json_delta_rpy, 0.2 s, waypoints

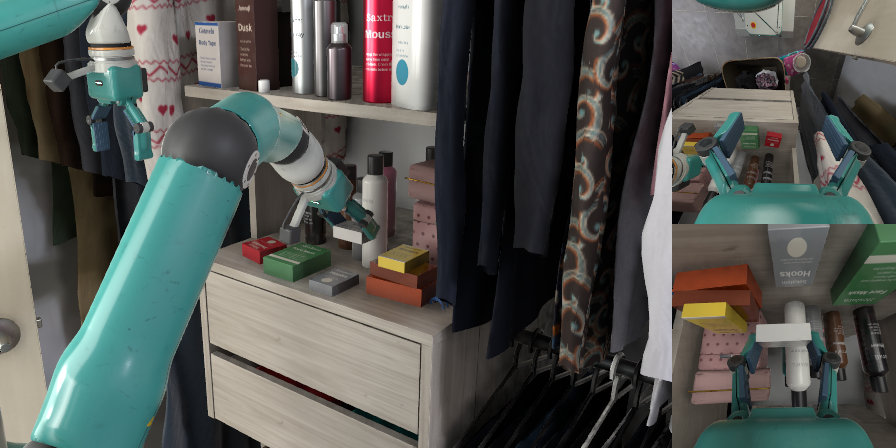R 654 -66 101, 69 0 -72, 0 100 0, 59. L 394 177 230, 0 0 -100, 0 100 0, 96. Camera -201 -736 453, 73 61 -31, 64 -77 -1

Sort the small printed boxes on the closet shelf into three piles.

{"right": {"position": {"x": -5.6, "y": 46.8, "z": -11.4}, "rotation": {"roll": 0.1, "pitch": -0.2, "yaw": 0.1}, "grip": 0.56}, "left": {"position": {"x": -0.1, "y": 0.0, "z": 0.1}}}
